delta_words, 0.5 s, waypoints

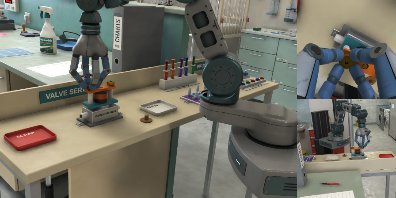R -168 305 998, 0 100 0, 89 0 46, 21, tips 0 -19 157, 20 0 157, 0 20 157, -20 0 157. Base. Camera 439, 2 33 94, 100 -6 0

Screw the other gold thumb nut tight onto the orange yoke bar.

R up 2 ccw 19 open 22t500488500i511500501m500511501r489500501 B500500500
